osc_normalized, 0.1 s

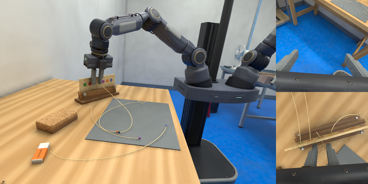R 266 -735 891, -18 -11 -98, -54 84 0, 20. L 408 76 937, 32 -73 -60, -88 -46 10, 110. Camera 963 -636 1077, -94 12 -31, 11 99 7

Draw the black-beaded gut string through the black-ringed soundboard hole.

[-0.022, -0.015, 0.085, 0.013, -0.006, 0.059, 0.64, 0.000, 0.002, 0.000, 0.000, 0.000, 0.000, -1.00]
